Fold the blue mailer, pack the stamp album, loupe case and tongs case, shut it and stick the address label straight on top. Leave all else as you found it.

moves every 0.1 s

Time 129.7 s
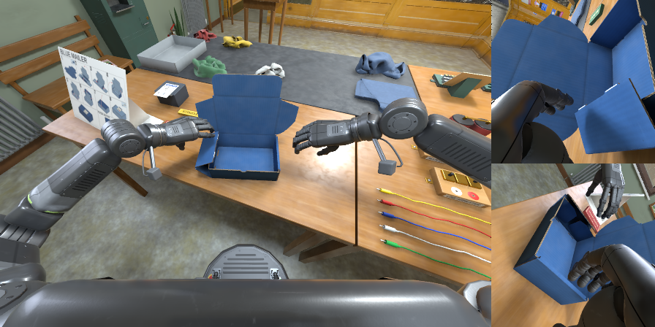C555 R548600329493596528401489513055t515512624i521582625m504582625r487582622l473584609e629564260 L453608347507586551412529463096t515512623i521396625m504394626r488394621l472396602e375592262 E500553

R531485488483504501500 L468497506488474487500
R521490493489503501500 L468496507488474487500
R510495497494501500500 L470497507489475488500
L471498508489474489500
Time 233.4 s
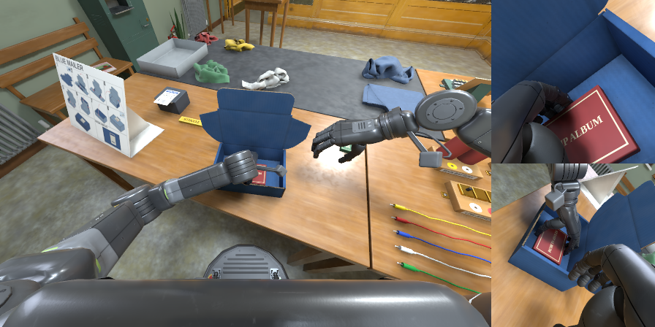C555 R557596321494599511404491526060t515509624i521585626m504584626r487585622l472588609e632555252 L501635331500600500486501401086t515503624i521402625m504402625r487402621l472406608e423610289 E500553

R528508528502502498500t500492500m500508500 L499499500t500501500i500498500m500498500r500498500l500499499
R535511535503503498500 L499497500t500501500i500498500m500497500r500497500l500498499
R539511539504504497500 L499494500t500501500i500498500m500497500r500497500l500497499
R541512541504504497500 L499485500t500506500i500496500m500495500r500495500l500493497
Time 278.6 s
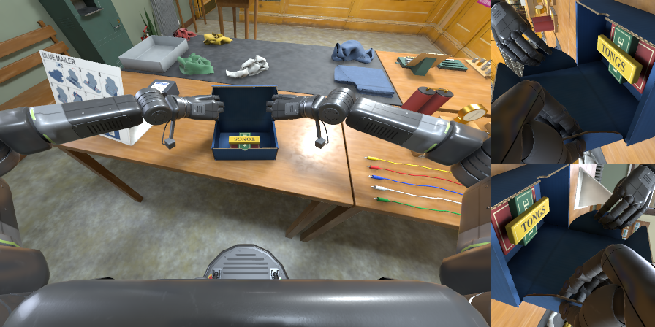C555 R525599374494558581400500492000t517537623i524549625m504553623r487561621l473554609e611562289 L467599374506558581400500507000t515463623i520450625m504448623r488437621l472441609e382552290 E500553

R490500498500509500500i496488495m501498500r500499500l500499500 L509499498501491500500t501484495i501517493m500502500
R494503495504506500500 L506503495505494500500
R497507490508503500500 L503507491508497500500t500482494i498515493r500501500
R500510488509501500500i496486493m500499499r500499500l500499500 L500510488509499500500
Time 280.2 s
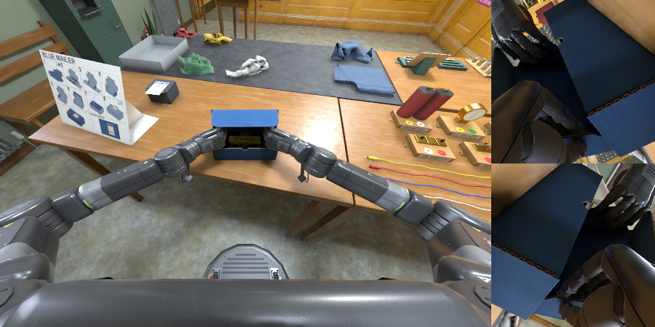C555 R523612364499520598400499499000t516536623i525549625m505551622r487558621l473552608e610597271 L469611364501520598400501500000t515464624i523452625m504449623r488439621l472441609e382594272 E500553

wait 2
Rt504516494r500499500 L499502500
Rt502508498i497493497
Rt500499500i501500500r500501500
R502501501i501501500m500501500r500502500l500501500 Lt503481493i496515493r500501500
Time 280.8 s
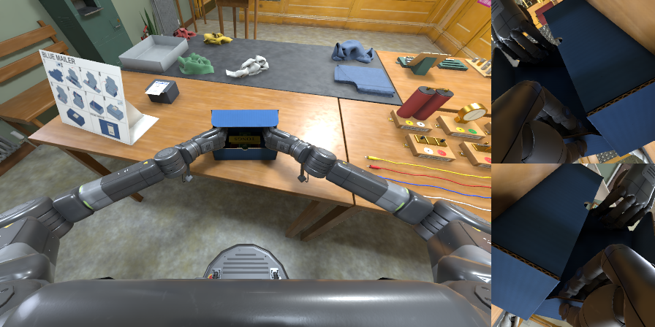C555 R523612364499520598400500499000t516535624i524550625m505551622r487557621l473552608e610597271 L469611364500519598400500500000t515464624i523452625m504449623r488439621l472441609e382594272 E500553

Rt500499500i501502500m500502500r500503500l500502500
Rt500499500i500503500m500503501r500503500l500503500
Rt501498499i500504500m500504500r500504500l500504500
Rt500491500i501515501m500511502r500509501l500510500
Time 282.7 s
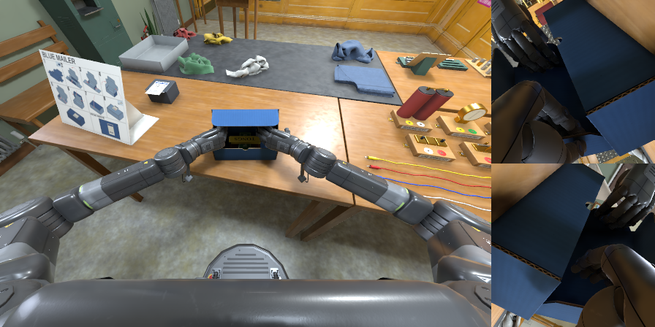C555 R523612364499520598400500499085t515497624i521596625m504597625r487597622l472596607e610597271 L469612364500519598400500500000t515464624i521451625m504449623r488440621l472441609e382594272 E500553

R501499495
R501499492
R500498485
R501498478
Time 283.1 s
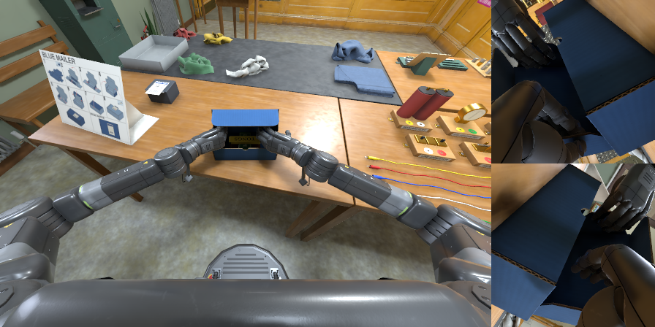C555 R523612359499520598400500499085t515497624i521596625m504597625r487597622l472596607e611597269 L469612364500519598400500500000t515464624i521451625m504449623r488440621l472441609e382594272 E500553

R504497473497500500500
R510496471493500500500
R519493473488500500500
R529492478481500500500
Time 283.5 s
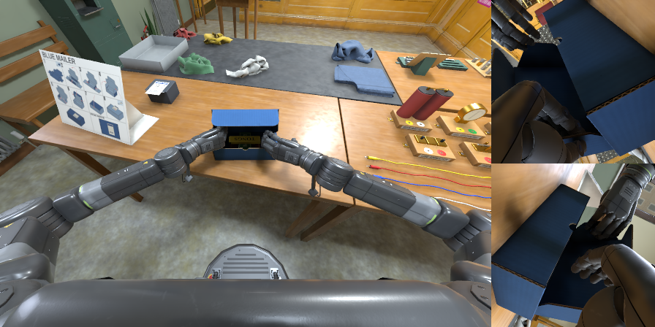C555 R529611348499532595400500499085t515497624i521596625m504597625r487597622l472596607e618591264 L469612364500519598400500500000t515464624i521451625m504449623r488440621l472441609e382594272 E500553

R533488485476501502500
R531485491475502504500
R525479496475504507500
R517472501475507510500
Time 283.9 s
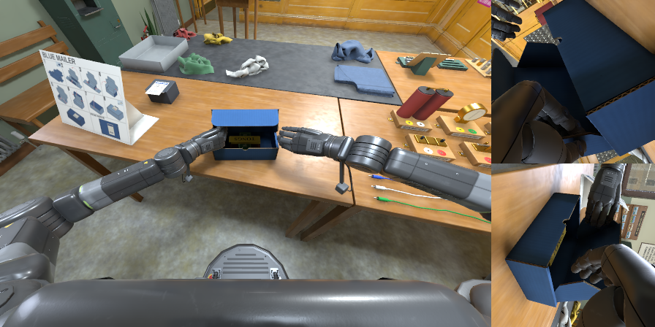C555 R540605344500562579400494504085t515497624i521596625m504597625r487597622l472596607e627569262 L469612364500519598400500500000t515464624i521451625m504449623r488440621l472441609e382594272 E500553

R510467505475510513500 Lt506481493i498517492
R506464507475511516500
R503463508476512517500
R502464509477512516500
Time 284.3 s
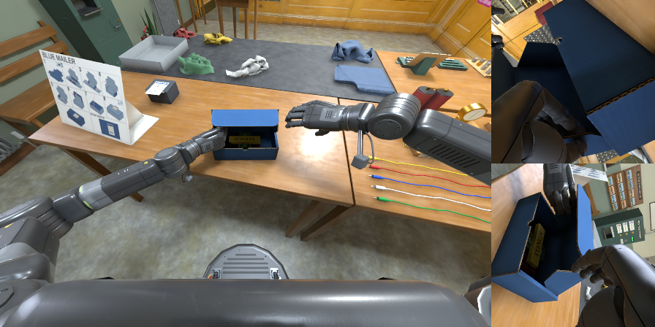C555 R542592346494584554406478524085t515497624i521596625m504597625r487597622l472596607e627561265 L469611364500519598400500500000t515464624i522452625m504449623r488440621l472441609e382594272 E500553

R498467509478514514500
R492471511479516512500e490490522
R482478512481519508500
R472485513482522504500
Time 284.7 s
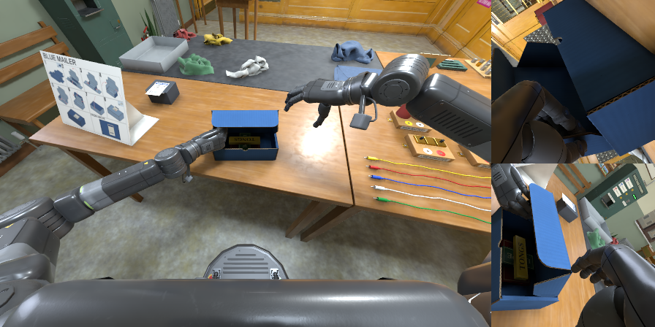C555 R538582350491595530419475553085t515497624i521596625m504597625r487597622l472596607e623558274 L469612364500519598400500500000t516464624i522452625m504449623r488440621l472441609e382594272 E500553

R464492514484525500500
R460494515485526498500
R458495516485526498500
R458496516485526498500e448481545
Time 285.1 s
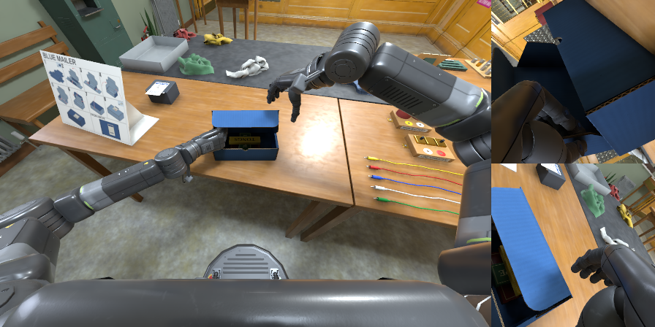C555 R522580356500600509443492582085t515497624i521596625m504597625r487597622l472596607e607554294 L469612364500519598400500500000t516464624i522452625m504449623r488440621l472441609e382594272 E500553

R458497515485526497500
R458499514486525497500
R459504511488521498500
R462510508491516498500
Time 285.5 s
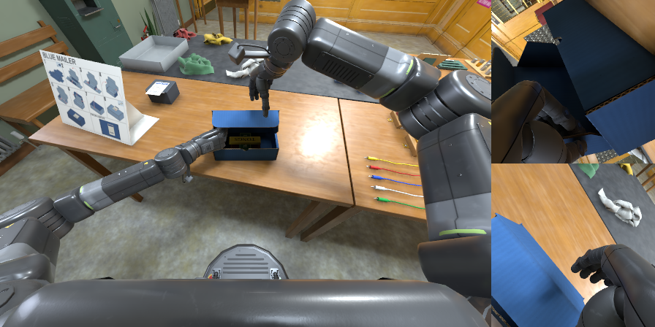C555 R505581360503599489472511595085t515497624i521596625m504597625r487597622l472596607e584547309 L470612364500519598400500500000t516464624i522452625m504449623r488440621l472441609e382594272 E500553

R470514505495510499500
R479514502498505500500
R488510500
R496504499
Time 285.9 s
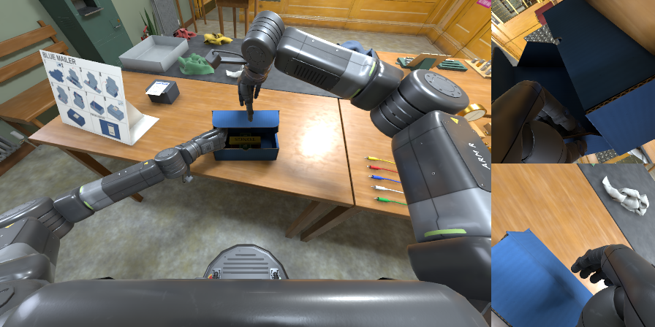C555 R497586361503599485479515597085t515497624i521596625m504597625r487597622l472596607e573549312 L470612363500520598400500500000t516464624i522452625m504449623r488440621l472441609e382594272 E500553

hold
R501499499
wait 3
R502499499
hold
hold
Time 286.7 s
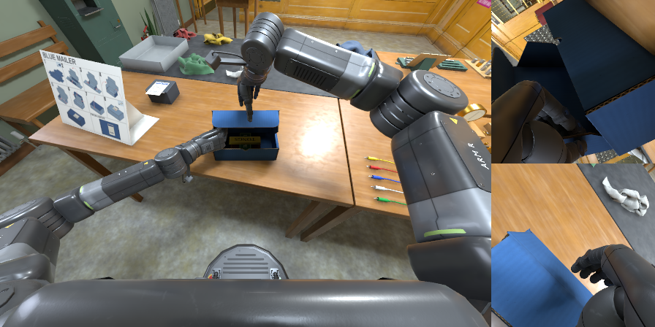C555 R497587361503599486478515597085t515497624i521596625m504597625r487597622l472596607e573549312 L470612364500519598400500500000t516464624i522452625m504449623r488440621l472441609e382594272 E500553

hold
R502503500498500499500
R502508501495500499500
R502515501493500499500
R502518501493500499500
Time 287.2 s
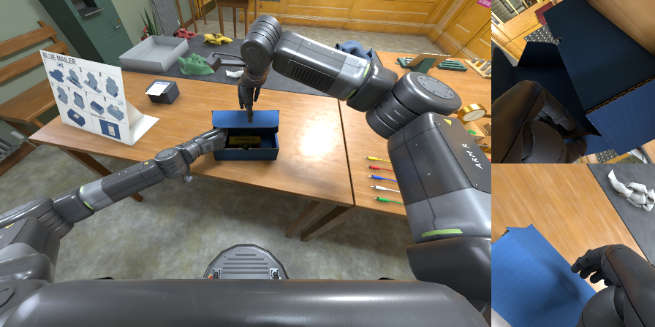C555 R498590362504598480479521596085t515497624i521596625m504597625r487597622l472596607e571550313 L470612364500520598400500500000t516464624i522452625m504449623r488440621l472441609e382594272 E500553

R502516499497500499500
R502510498501500500500
R502505497
R502503498502500500500
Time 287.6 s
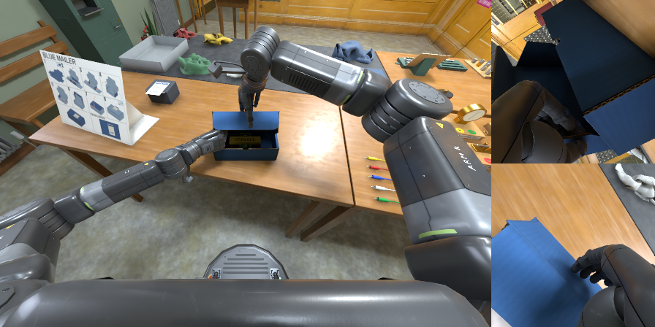C555 R498594362505597478479523595086t515495624i521596625m504597625r487597622l472596607e571553313 L469613363500519598400500500000t516464624i522452625m504449623r488440621l472441609e382595272 E500553

Rt499502501
hold
Rt499503501
Rt499504501 Lt503490497i498509497
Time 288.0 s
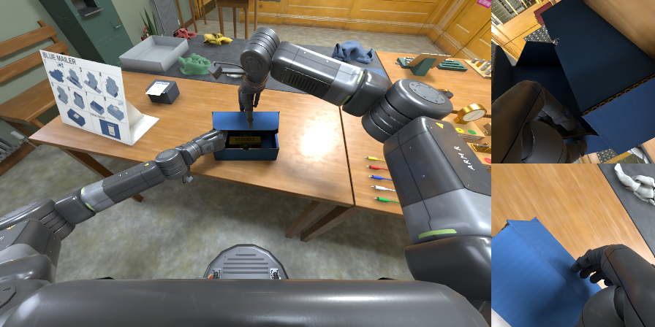C555 R498594362505597478479522595087t515495624i521596625m504597625r487597622l472596607e571553313 L469613364500518598400500500000t516464624i522452625m504449623r488440621l472441609e383595271 E500553

Lt501500500i500499500
Rt499504501 Lt500501500m500499500r500499500l500499500
Rt499504501 Lt500501500i501498501m500498500r500498500l500498500
Rt499505501 Lt501501499i500497501m500497500r500497500l500497500
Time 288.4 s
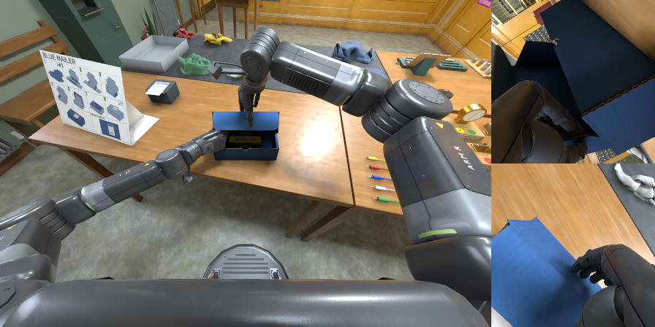C555 R498594362505597478479522595086t515495625i521597625m504597625r487597622l472596606e571553313 L469613364500519598400500500002t515467624i521451625m504448623r488439621l472440609e383595271 E500553

Lt501502499i500495501m500496500r500496500l500496500
Rt499505500 Lt500508500i500486500m500490501r500491501l500493500
Lt500511501i501477499m500487502r500489501l499491501
Lt500507501i500483500m500489502l500490500
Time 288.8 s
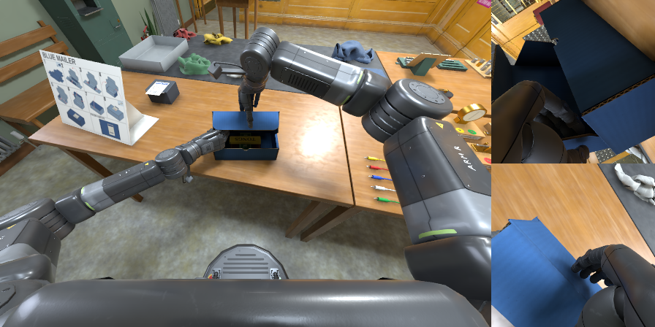C555 R498594362505597478479522595086t515496624i521597625m504597625r487597622l472596606e571553313 L469613364500519598400500500020t515474624i521439626m504438624r488430621l472432609e383595272 E500553

R501502499 Lt500501500i500492499r500497500l500489500
Li499500500r500501500l501490499
Rt499505501 Lm500499500r500503500l501493499
Li500501500m500499500r500504500l500497500
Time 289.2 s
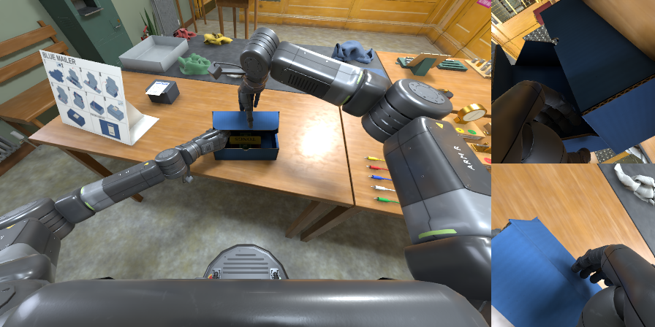C555 R498594362505598478479522595086t515496624i521597625m504597625r487597622l472596606e571553313 L469613364500519598400500500028t515475624i521431625m504433625r488428622l473420608e383595272 E500553

Ll500499500
hold
L501498498l500502500
Rt500506501 Ll500503500
L501498497l500503501
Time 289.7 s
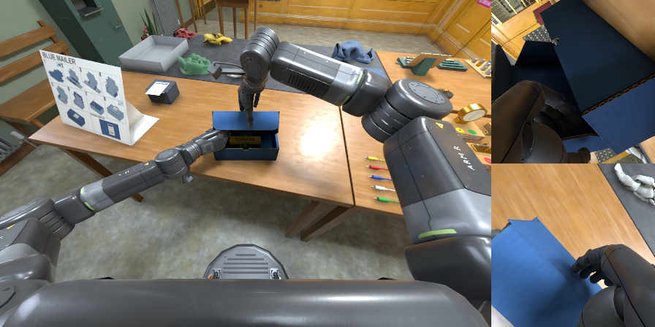C555 R498594362505597478479522595086t515496624i521597625m504597625r487597622l472596606e571553313 L469613364500519598400500500028t515475624i521432625m504432625r488431622l473421608e382595271 E500553

L501498495l499504501
Ri500499501 L501498492l499504501
L501498486l499504500e495496496
Rt500507501 L501498480
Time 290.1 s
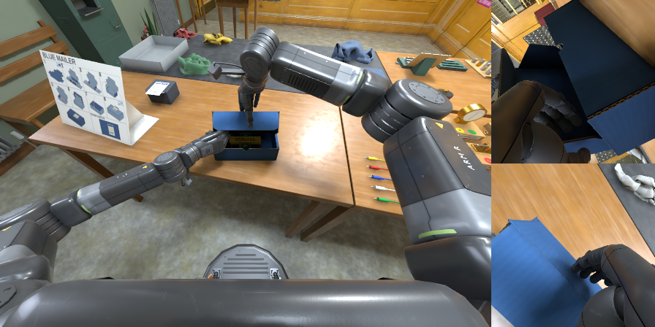C555 R498594362505598478479522595086t515496624i521597626m504597625r487597622l472596606e571553313 L469612360500519598400500500028t515475624i521432625m504432625r488431622l473426609e381594270 E500553

L501498474
Ri500499500 L501498469l499500500
L498497467498500500500
Rt500503501 L494496469495500500500
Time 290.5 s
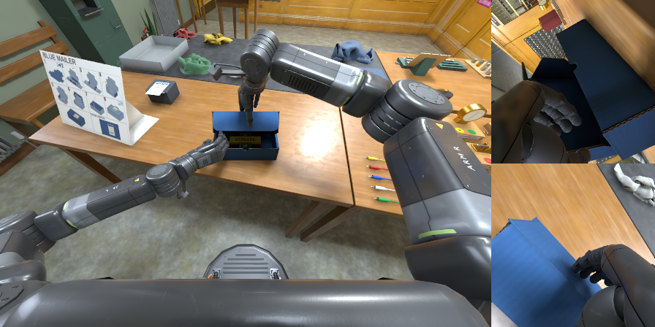C555 R498595362505598479479522595082t515500625i521597626m504597625r487597622l472596606e571553313 L468612348500521598400500500028t515475624i521432625m504432625r488431622l472426609e378594264 E500553

Ri500499500 L486495473490499500500l500501500
Rt500501501 L478494477484499500500l500503500
Rt500501500 L472493482481500500500
Rt500499500r500498500l499500500 L470493486479500500500
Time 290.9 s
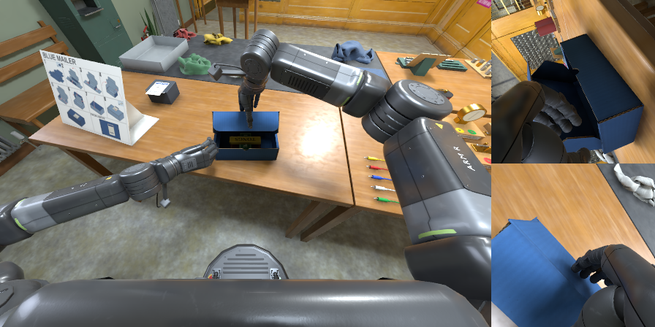C555 R498595362505598479479521595082t515500625i521597626m504597625r487597622l472596606e571553313 L459611339499542591400500499028t515475624i521432625m504432625r488431622l472429609e369580260 E500553

Rt501502500i500498500m500499500r500495500l500497501 L474493490481500500500
Rt501504500i500497500m500498500 L482494493486500500500
L491496496492500500500
Rt500505500i500496501m500498500r500498500l499501500 L496498498
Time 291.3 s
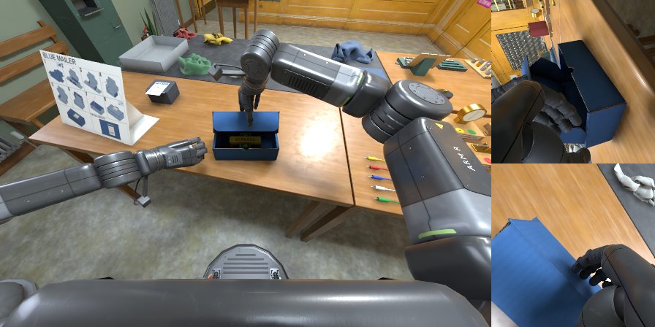C555 R498595362505598479479521595080t515501625i521597625m504595625r487592622l473590609e571553313 L452609336499557582400500499028t515475624i521432625m504432625r488431622l472429609e364567257 E500553

Rm500498500r500498500
Rt500502500r500498500l499501500
Rt500499500i500497500
Ri500498500
Rt500499500
Rt500499500 L502499498
Rm500501500 L503499498
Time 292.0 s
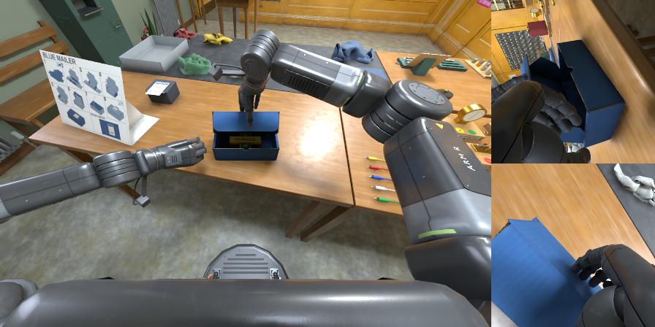C555 R498595362505598479479521595080t515500625i521596625m504594625r487590622l472591609e571553313 L452610336499557582400500499028t515475624i521432625m504432625r488431622l472429609e364567257 E500553

Rt500499500i500499500
hold
hold
R503508492515500503500t500505500i500496501m500499500e520504495
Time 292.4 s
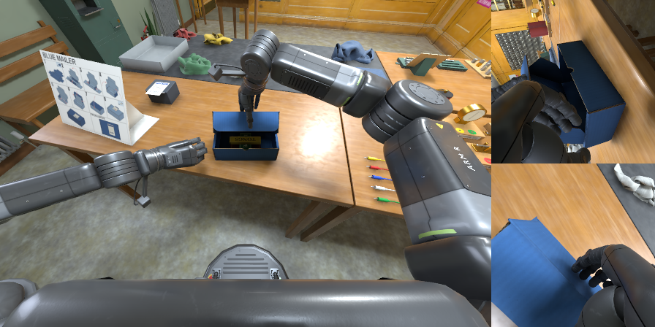C555 R498595362505598479479522595081t515499625i521597625m504595625r487590622l472591609e571553313 L452610336499557582400500499028t515475624i521432625m504432625r488431622l472429609e364567257 E500553

R504516486528501506500t500507501i500495501m500498500
R505517485528500507500r500499500 L501498499500500500500
R503512491522500506500t499505500i500496500m500498500
R502510496519500505500t499503500r500499500
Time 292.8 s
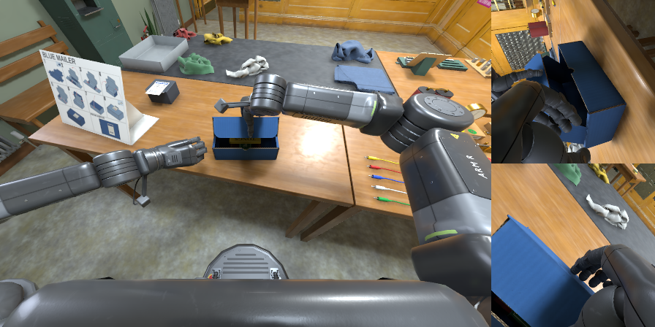C555 R498600359497599514479486597073t515505625i521593626m504593625r487590622l472591609e582558309 L452609336499557582400500499028t515475624i521432625m504432625r488431622l472429609e364567257 E500553

R502510498519500504500i500497500r500499500l500499500 L500500500
R502509498518499504500t500503500i500497500m500498500r500497500l500498501
R503509499515500503500
R502509501509500502500i500497500m500498500
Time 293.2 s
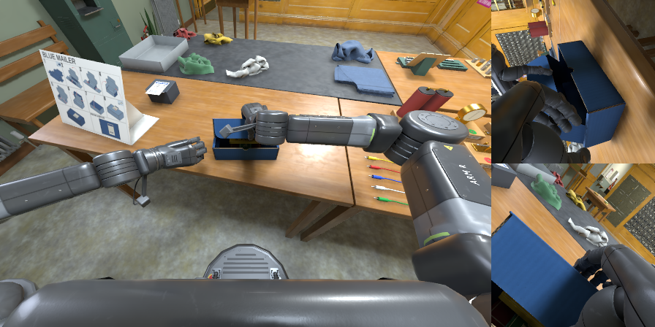C555 R499603359492593537480463591069t515507625i521591625m504591625r488587622l472590609e586565307 L452609336499557582400500499028t515475624i521432625m504432625r488431622l472429609e364567257 E500553

R502510503505500501500t500503500i500496500m500498500r500498500l500498500e501506498
R502509499506500502500t500503500m500498500l500498500
R502509494509500502500t500504500m500498500r500498500l500498500
R502512492i500496501m500498500r500498500l500498500
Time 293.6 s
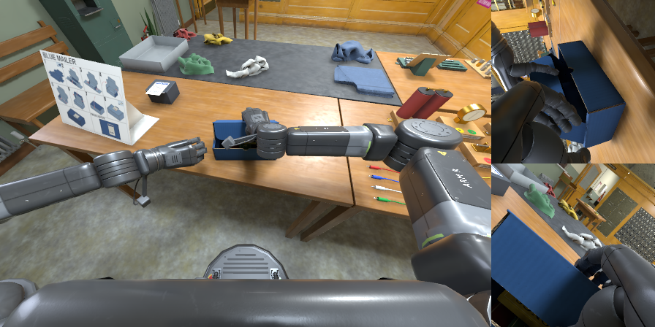C555 R499607359491589545481454587066t515508625i521590625m504589625r488585622l472587609e587569306 L452609336499557582400500499028t515475624i521432625m504432625r488431622l472429609e364567257 E500553

R501512494501500500500m500497500
R501511496495500499500i500494500
R501509498489500498500t500504500
R499506498484500497500i500496500m500499500
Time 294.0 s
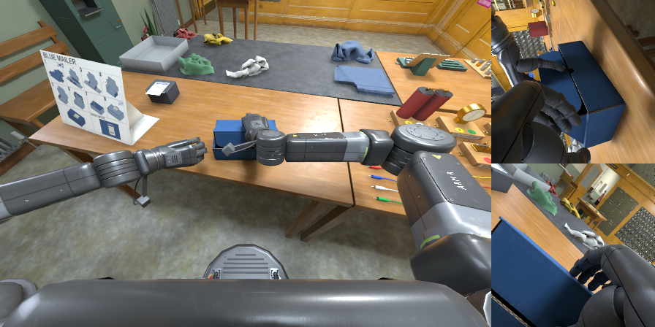C555 R499611357491591541481458589064t515508625i521588625m504587625r488584622l472585609e587571306 L452609336499557582400500499028t515475624i521432625m504432625r488431622l472429609e364567257 E500553

R498503495483500496500e492485507
R498504491486500497500
R499506487490500498500
R500509487494500499500t500503499i500495500m500496500r500497500l500498500
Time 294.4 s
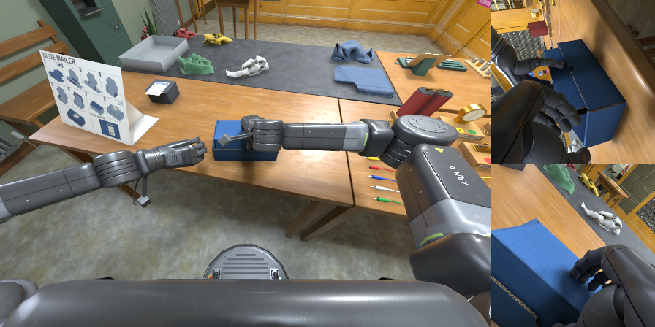C555 R498613353495597523480476595061t515512625i521587626m504588625r488584622l472585609e585567307 L452610336499557582400500499028t515475624i521432625m504432625r488431622l472429609e364567257 E500553

R500510490t500503499i500495500m500495500r500500499l500501500
R501513492t500505499i500494500m500494500r500501500l500501500
R501513494501499500500t500496500i500498500m500496500
R501511496i500499500m500496500
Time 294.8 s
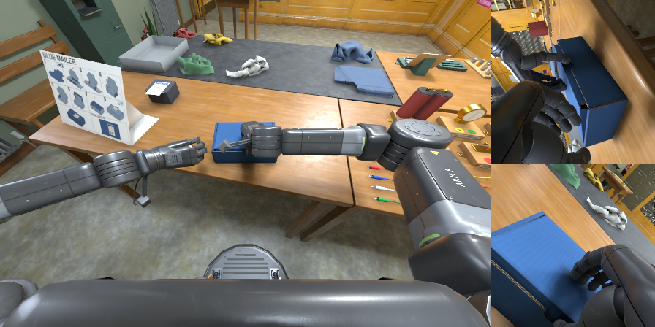C555 R498617350495597522479477595055t515515624i521584626m504586625r488584622l473586609e585570307 L452610336499557582400500499028t515475624i521432625m504432625r488431622l472429609e364567257 E500553

Rt500494500i500499500m500496500
Rt500498500m500495500
hold
R501499499500500500500m500494500
hold
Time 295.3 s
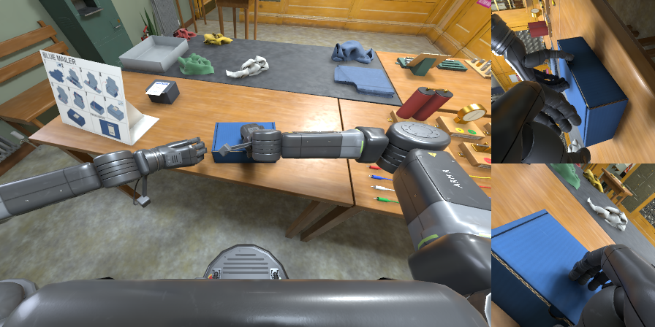C555 R498618350495597523479477595059t515510624i521583626m504585626r488584622l473586609e585571306 L452610336499557582400500499028t515475624i521432625m504432625r488431622l472429609e364567257 E500553

Rm500494499
hold
hold
R502504500
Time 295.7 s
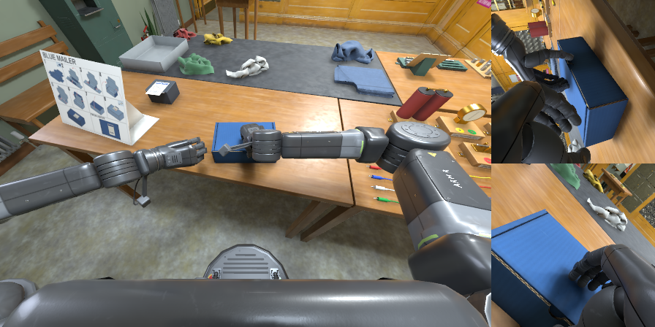C555 R498618350495597523479476595057t515510624i521583626m504581625r488584622l473586609e585571306 L452609336499557582400500499028t515475624i521432625m504432625r488431622l472429609e364567257 E500553

R502508500500501501500m500498500
R502509500m500499501
R502506500
Ri500501500m500500501
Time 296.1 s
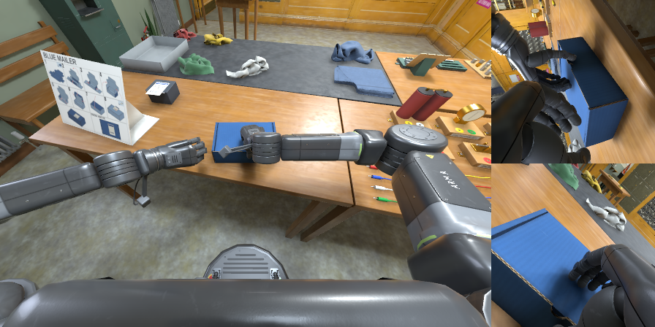C555 R498619350495597524480475595057t515510624i521583626m504581624r488584622l473586609e585572306 L452609336499557582400500499028t515475624i521432625m504432625r488431622l472429609e364567258 E500553

R502506500499500500500m500501502
hold
Rm500502502
hold
R502502500m500503502 L499497503t500501500i500499500m500499500r499499500l500499500
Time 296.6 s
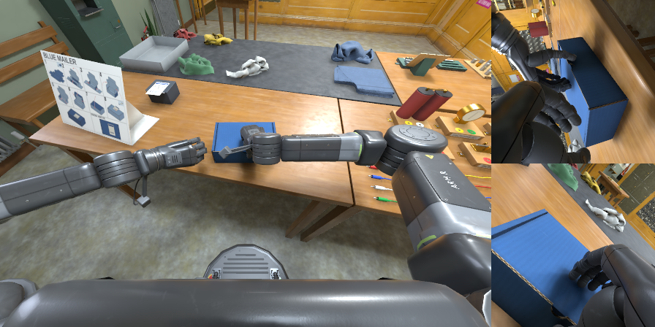C555 R498620350495597525480474594057t515510624i521584626m504581624r488584622l473586609e585572306 L452609336499557582400500499028t515475624i521432625m504432625r488431622l472429609e364567258 E500553

R502496500 L495493507
R505487499498497499500m500503502 L488488514501498499500r500499500
R508478498498493499500 L481484521502496497500
R514476494497487498500m500500499e524476493 L478483525503492493500
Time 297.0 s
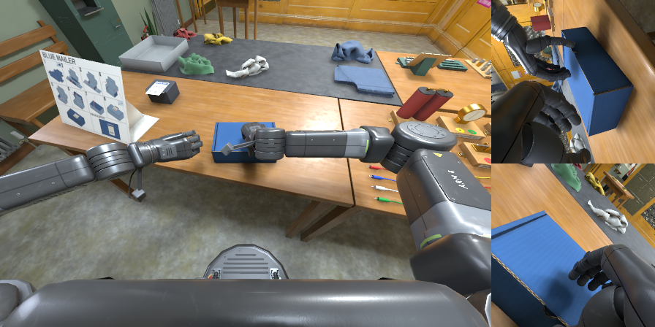C555 R499615349495597523475477594059t515510624i521584626m504584627r488584622l473586609e587569305 L447605341498556583400502497030t515476624i521431625m504431625r488430622l472428609e363564256 E500553

R521481491496481497500 L476486528505487489500
R525485488495476496500 L477491529507483486500
R526491487495473495500 L479495529508481484500
R527493487494472495500 L480497529509479483500
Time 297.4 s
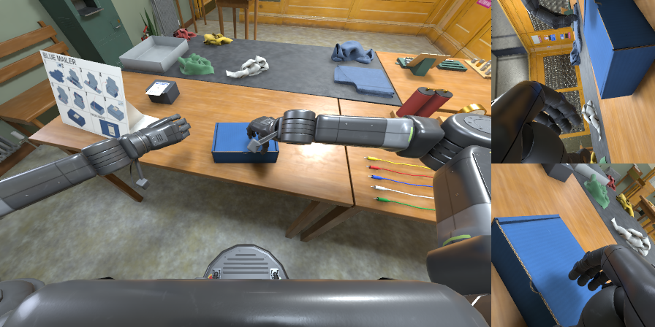C555 R508610345495599515446485583059t515510624i521584626m504584625r488584622l473586609e601560299 L437601354490551586405521477030t515476624i521431625m504431625r488430622l472428609e364570254 E500553

R528494487494472495500 L480497529509478482500
R529493487494471495500 L479497530510477481500
R529494487494471495500 L478497531510477481500
R527494488495472495500 L478498531509477482500
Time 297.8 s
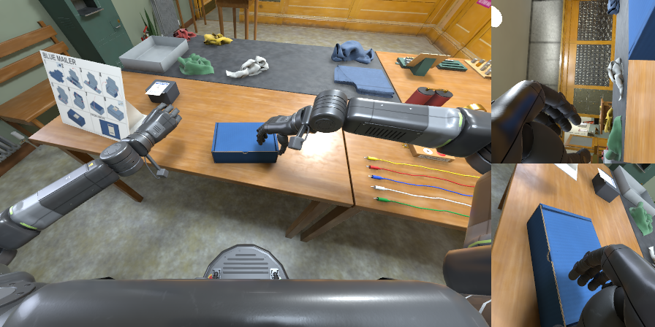C555 R519607340498600505417495556059t515510624i521584626m504584625r488584622l473586609e611552291 L428600366476544586425548454030t515476624i521431625m504431625r488430622l472428609e371590253 E500553

R524495488495474495500 L479497530509477482500
R520495490496479496500 L479497530509477482500
R514497492497485498500 L479497531510477482500e551545517
R508498495498491499500 L480496530509478482500
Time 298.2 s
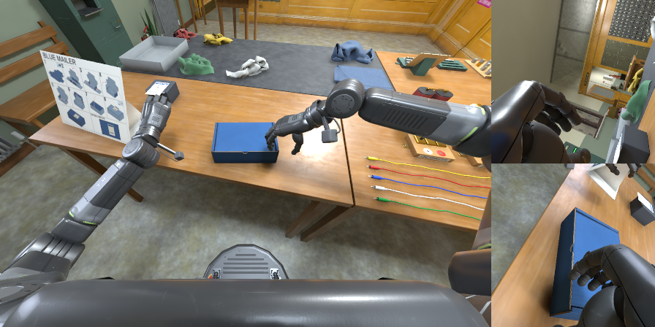C555 R527606336502600500404502529059t515510624i521584626m504584625r488584622l473586609e614552287 L418600378460542581457570443030t515476624i521431625m504431625r488430622l472428609e388610258 E500553

L483495527508480484500
R501499499499498499500 L486496523507483487500
L491496516505488491500
R500499499500500500500 L495497509503493494500
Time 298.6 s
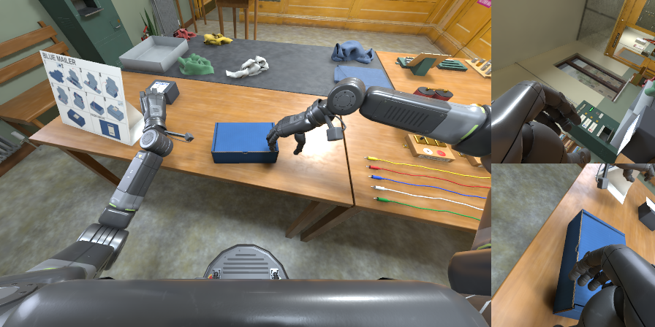C555 R528606335503600499403504525059t515510624i521584626m504584625r488584622l473586609e614552287 L411600387450544574486581443030t515476624i521431625m504431625r488430622l472428609e405619266 E500553

hold
L500498500501499500500
hold
hold
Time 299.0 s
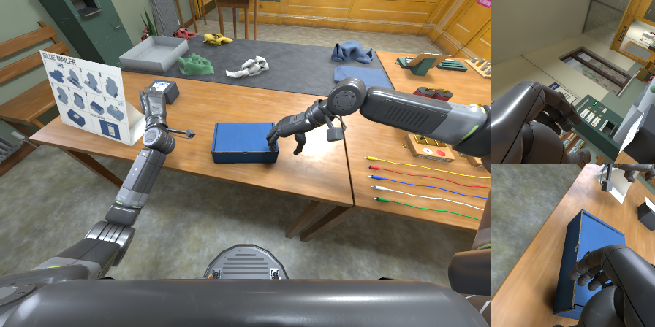C555 R528606335503600499403503525059t515510624i521584626m504584625r488584622l473586609e614552287 L410599389448544574489582444030t515476624i521431625m504431625r488430622l472428609e407619267 E500553

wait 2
R499499499
L499498499
R499499499
R499499499
